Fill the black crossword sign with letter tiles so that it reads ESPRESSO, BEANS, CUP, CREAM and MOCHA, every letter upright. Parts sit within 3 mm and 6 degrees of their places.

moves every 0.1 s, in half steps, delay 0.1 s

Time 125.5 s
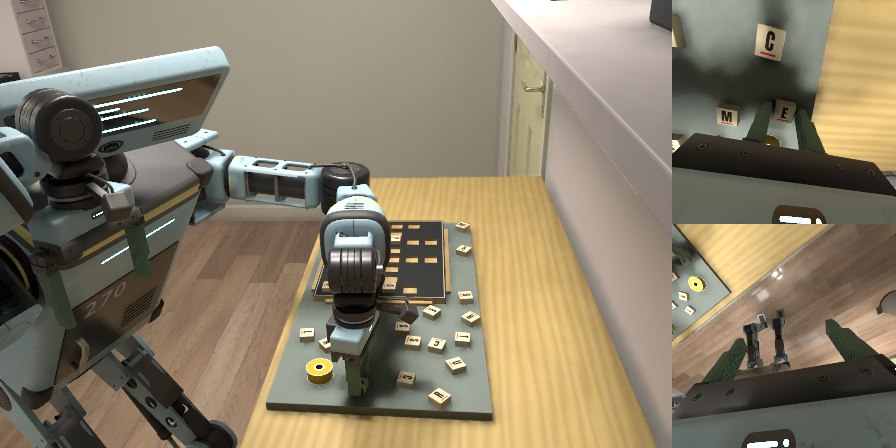C526 R424595404499600500452500412110e367568360 L498669446499600500467500406027e496613523

L500500500
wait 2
L500486500
L501474503
L503466514
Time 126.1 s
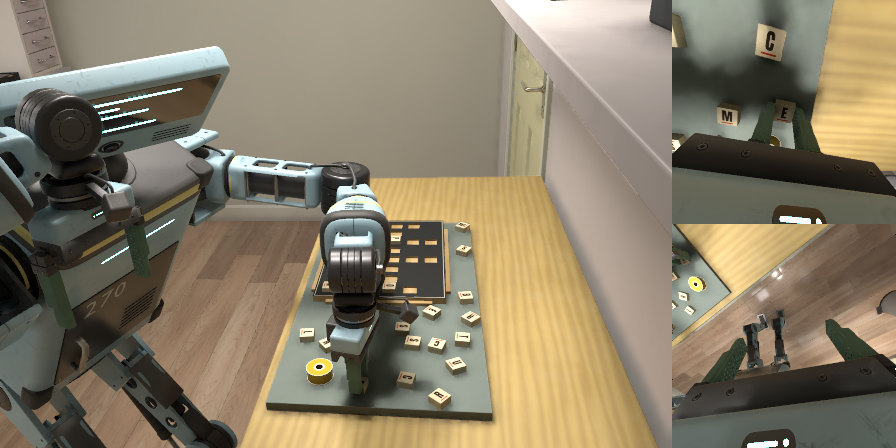C526 R424595404499600500452500412110e367568360 L498667446500600500467500406026e496612523

L505468528500498500500
L513472556
L519476584500496500500e514484580
L524482606500494500500e511486602
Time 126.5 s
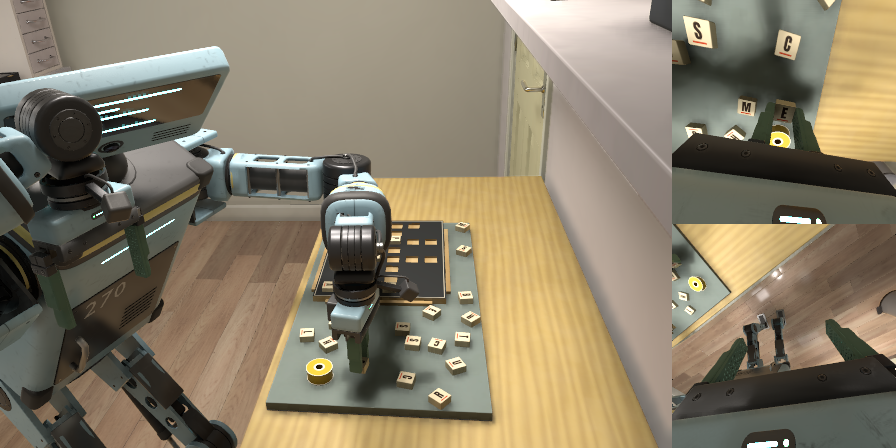C526 R423595404499600500452500412110e367568360 L500661453500600500467500405026e498610530

L526488618500494500500e503492616
L528494623500494500500e494498621
L528498623502492501500e485500616
L527500620502492501500e477500610
